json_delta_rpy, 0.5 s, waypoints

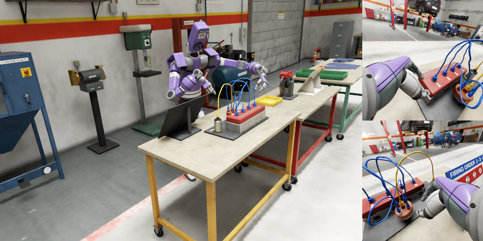R 470 -92 243, 34 51 -79, 83 -56 0, 13, tips 15 26 125, 15 67 125, 6 43 74, -10 40 66. L 598 269 224, -3 -70 -71, -100 4 0, 20, tips 15 -22 125, 15 -72 125, 6 -43 74, -10 -40 66. Base. Camera 2104 -1341 791, -82 46 -35, 51 86 -7

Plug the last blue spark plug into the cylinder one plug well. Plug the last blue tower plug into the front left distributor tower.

{"done": true}
